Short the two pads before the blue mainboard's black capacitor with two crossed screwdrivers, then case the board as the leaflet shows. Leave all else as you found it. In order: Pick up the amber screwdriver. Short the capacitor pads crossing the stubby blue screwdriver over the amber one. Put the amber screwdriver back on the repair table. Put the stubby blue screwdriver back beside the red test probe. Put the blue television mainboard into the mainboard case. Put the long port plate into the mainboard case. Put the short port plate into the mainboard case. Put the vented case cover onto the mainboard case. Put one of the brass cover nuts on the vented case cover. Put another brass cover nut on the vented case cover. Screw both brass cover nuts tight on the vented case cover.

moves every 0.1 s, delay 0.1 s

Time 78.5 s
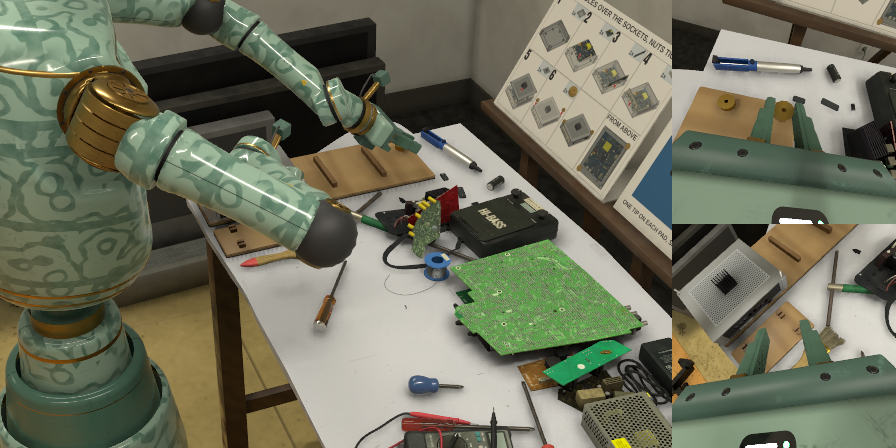C534 R476762661516569570598500478040e496711557 L537772720574560530536501407023e440700720

L456496478
L455498477
L455499477
L455500477
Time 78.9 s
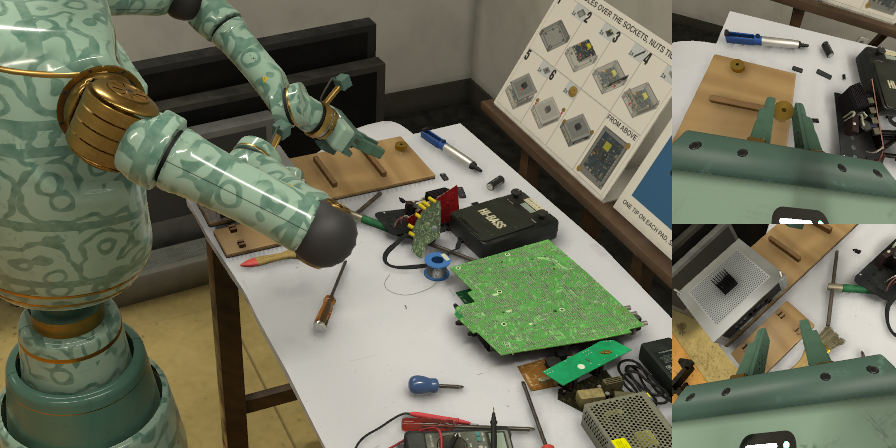C534 R476762661516569570598500478040e496711557 L519770711574560529536501407023e431698733

L454500478
L455499478
L458501479
L463504481e490512503
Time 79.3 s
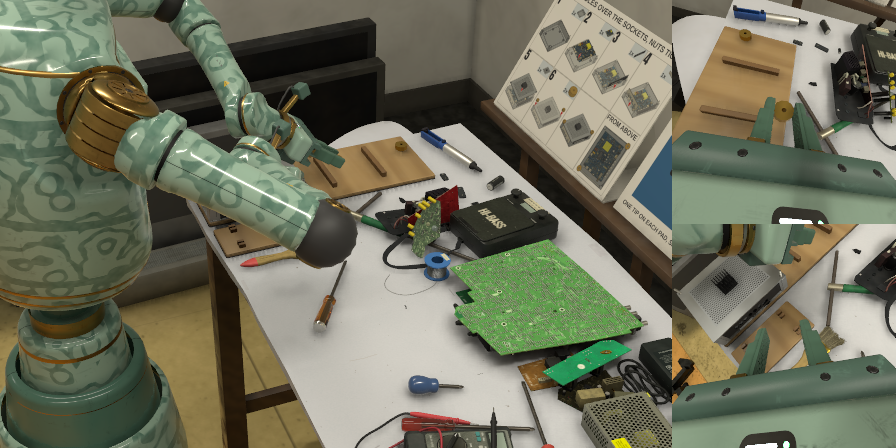C534 R476762661516569570598500478040e496711557 L500770701574560529536500407023e424702738

L473504486
L487502493
hold
hold
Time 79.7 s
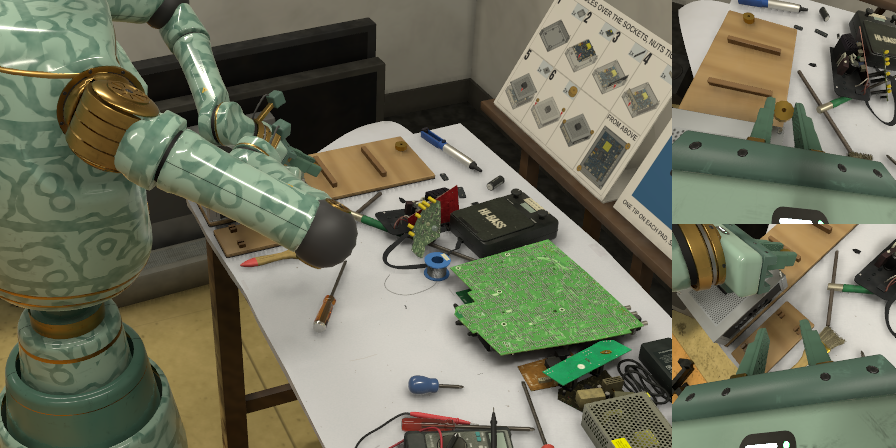C534 R476762661516570570598500478040e496711557 L491771697574560529536501407023e421706739

L494501497
L488502494
L488503494
L492503496
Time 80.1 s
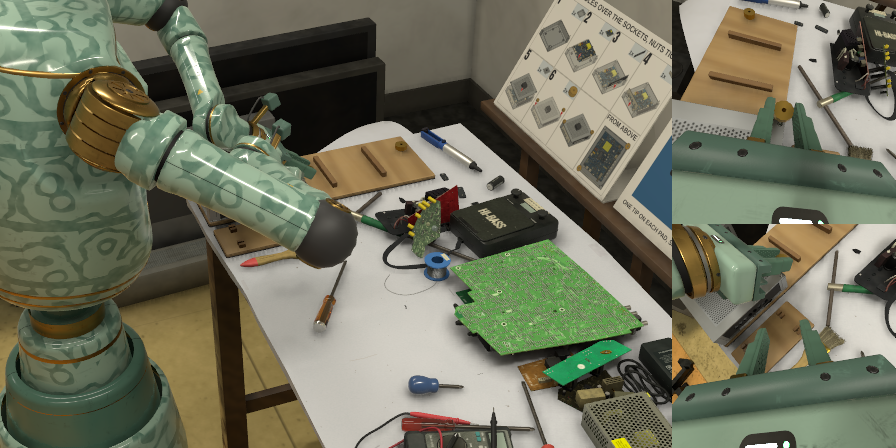C534 R476762661516570570598500478040e496711557 L488772695574560529536500407023e420707739

L496504498
L499505499
L500507500
L499508500
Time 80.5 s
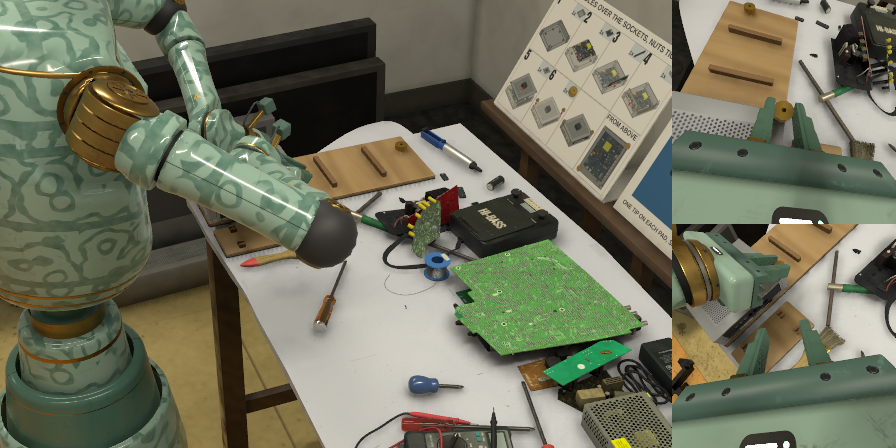C534 R476762661516570570598500478040e496711557 L486774695574560529536501407023e419709738

hold
L499501500
hold
hold
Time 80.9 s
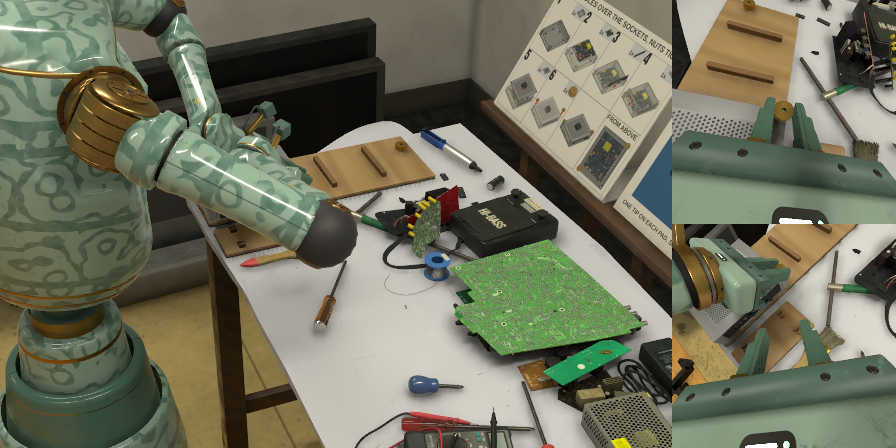C534 R476762661516570570598500478040e496711557 L486775695575560529536500407023e419710738

L499501500500500501512
hold
hold
L500499500
L503490502
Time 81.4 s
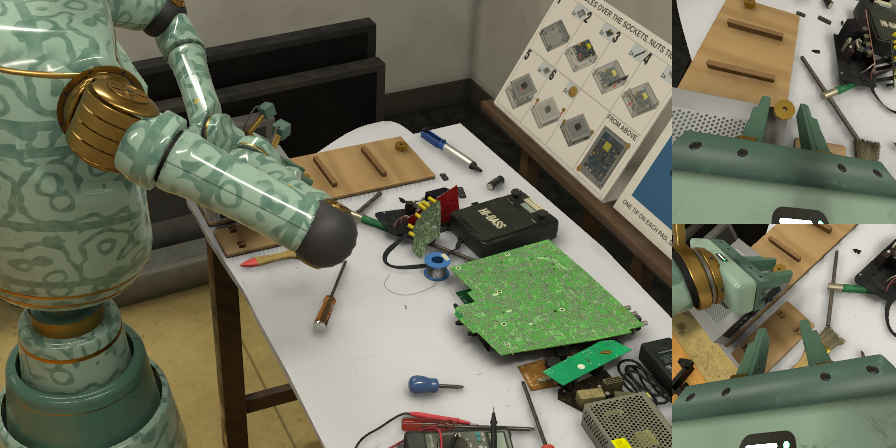C534 R476762661516570570598500478040e496711557 L486776695574560529536501407035e419710738

L508476507500499500500
L517475517
L527490527500498500500e504479507
L534502533500498500503e507484502
